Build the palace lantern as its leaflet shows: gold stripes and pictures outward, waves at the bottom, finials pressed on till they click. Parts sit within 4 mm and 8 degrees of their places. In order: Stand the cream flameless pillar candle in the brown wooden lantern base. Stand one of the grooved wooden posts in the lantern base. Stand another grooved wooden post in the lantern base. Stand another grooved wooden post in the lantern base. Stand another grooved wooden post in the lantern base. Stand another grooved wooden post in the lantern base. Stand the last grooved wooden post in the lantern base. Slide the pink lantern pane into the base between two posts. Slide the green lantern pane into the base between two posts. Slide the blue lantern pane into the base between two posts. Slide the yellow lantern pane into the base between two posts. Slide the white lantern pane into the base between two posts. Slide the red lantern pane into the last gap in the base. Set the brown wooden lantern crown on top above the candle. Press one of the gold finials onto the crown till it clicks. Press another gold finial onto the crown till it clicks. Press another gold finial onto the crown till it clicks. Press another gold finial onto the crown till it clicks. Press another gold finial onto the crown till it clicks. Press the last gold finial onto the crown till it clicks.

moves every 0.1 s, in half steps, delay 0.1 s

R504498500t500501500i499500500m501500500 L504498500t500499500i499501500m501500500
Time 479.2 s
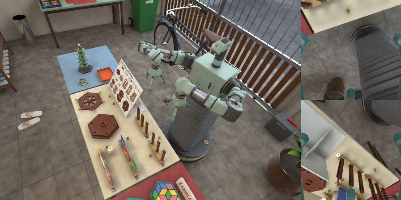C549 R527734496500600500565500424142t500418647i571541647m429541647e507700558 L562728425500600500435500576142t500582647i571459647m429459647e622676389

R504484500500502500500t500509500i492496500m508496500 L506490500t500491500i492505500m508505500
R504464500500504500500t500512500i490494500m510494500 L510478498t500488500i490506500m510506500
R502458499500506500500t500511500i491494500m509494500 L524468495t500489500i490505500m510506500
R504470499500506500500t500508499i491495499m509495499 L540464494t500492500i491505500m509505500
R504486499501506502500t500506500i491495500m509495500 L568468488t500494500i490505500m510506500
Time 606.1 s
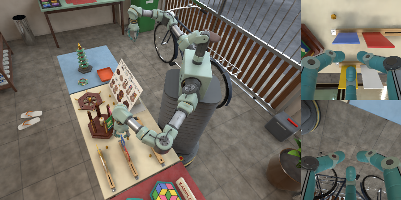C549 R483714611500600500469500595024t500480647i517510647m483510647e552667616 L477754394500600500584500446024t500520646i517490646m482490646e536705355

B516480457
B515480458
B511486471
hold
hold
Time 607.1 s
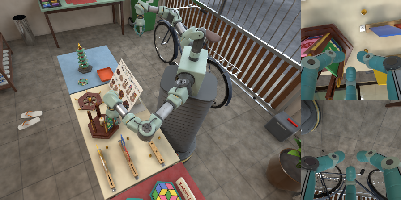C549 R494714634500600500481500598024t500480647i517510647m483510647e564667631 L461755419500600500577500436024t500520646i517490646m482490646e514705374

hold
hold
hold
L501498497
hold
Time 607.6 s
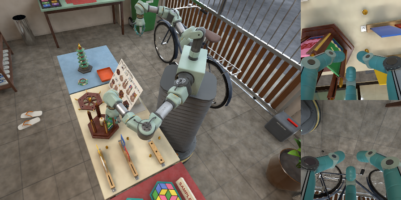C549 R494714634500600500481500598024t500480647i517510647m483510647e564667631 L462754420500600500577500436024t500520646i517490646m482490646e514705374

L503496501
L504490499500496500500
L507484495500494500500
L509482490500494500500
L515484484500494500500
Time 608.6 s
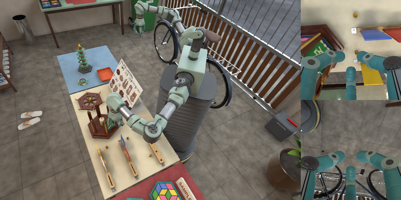C549 R494714635500600500481500598024t500480647i517510647m483510647e564667631 L468752410500600500582500442024t500520646i517490646m482490646e522702368

L550544434500494500500
L538550452500492500500
L523552470500494500500
L513550484500494500500
L506544493
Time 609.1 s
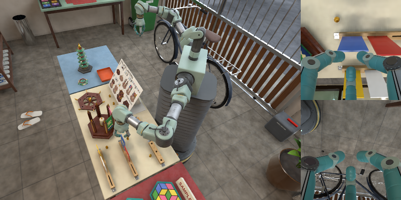C549 R494714635500600500481500598024t500480647i517510647m483510647e564667631 L477763398500600500584500446024t500520646i517490646m482490646e536696361

L506526498
hold
hold
hold
hold
L502514499
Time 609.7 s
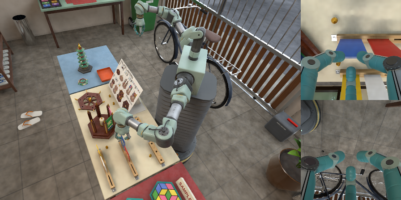C549 R494714635500600500481500598024t500480647i517510647m483510647e564667631 L478768397500600500585500447024t500520646i517490646m482490646e537697361

L502530499t500496500i497501500m503502500
L502538499i497502500m504502500
L503532501t500495500
L503518501t500495500i497502500m504502500
Lt500496500i497502500m504502500
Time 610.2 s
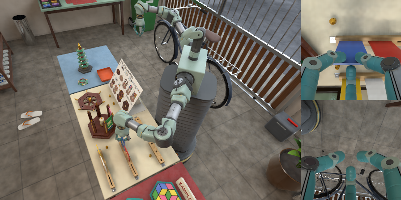C549 R494714635500600500481500598024t500480647i517510647m483510647e564667631 L478773397500600500585500447017t500516646i515491646m485492646e536698361

Lt500496500i497502500m504502500
Lt500495500i496502500m504502500
Lm504502500
Lt500501500i496502500m500501500
Li496502500m500500499
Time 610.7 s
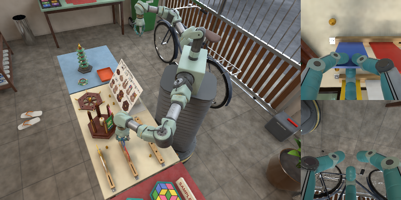C549 R494714635500600500481500598024t500480647i517510647m483510647e564667631 L478775397500600500585500447007t500510647i511494646m489494647e536698361

Li496502500
Li498501500
Lt500490495i489506493m513508493
Lt500480489i478512482m525514483
Lt500475484i471516474m532518474
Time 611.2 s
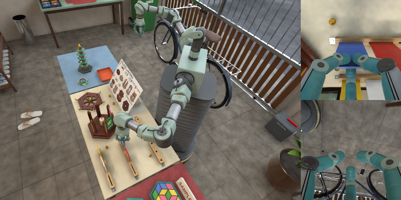C549 R494714635500600500481500598024t500480647i517510647m483510647e564667631 L478775397500600500585500447005t500511646i507496646m489494646e536698361

hold
L502492499
L502466499500504500500
L503432501500510500500
L498400505500528500500
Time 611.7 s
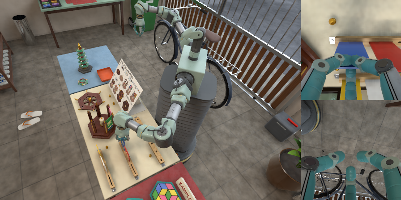C549 R494714635500600500481500598024t500480647i517510647m483510647e564667631 L478773397500600500585500447000t500507645i505498644m491495646e536698361

L494384513500546500500
L487378522500558500500
L480380531502560499500
L470386541502562499500
L465390549500562500500
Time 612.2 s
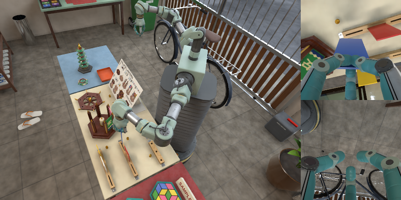C549 R494714635500600500481500598024t500480647i517510647m483510647e564667631 L475749401500600500562500422000t500507645i505498644m491495646e534696362

L458398560500562500500e407492548
Re495500498 L453406569500562500500e408468556
Re495500498 L447414575500562500500e410446561
L445420580498564501500e417430565
L440428584498564501500m529518475e420426572
